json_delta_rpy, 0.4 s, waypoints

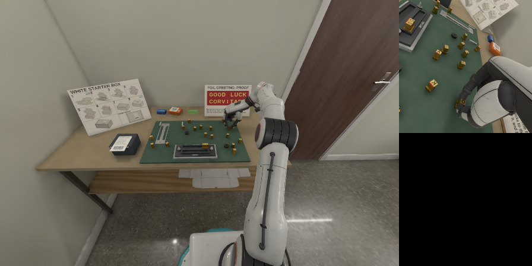R 741 -88 45, 1 3 -100, 34 94 3, 0, tips 21 51 176, 27 81 178, 5 62 104, -14 57 92, -30 56 84. Base. Head -3 40. Camera 27 152 590, 77 -3 -64, -4 -100 0

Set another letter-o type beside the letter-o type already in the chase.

{"arm": {"position": {"x": 0.0, "y": 0.6, "z": 12.3}, "rotation": {"roll": 0.0, "pitch": -0.2, "yaw": 0.0}, "thumb": {"thumb_x": 1.6, "thumb_y": 12.1, "thumb_z": -3.8}, "index": {"index_x": -0.3, "index_y": -11.6, "index_z": -3.8}, "middle": {"middle_x": 2.5, "middle_y": -0.5, "middle_z": -6.9}, "ring": {"ring_x": 0.1, "ring_y": -0.2, "ring_z": -6.7}, "little": {"little_x": 1.3, "little_y": 1.0, "little_z": -5.6}}, "base": {"forward": 0.2, "left": 0.0, "turn_left": 0.0}, "head": {"pan": 0.4, "tilt": 0.2}}
